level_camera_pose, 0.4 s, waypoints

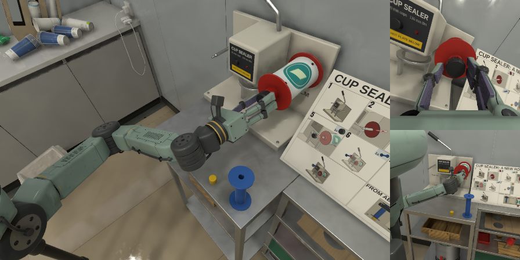R 122 431 454, 79 1 61, 56 -41 -72, 51. Base. Camera 1446, -10 75 65, 99 13 0
R531608363579501561556459428051 B500500500

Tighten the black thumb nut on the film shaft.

R531608363579500561518404478051
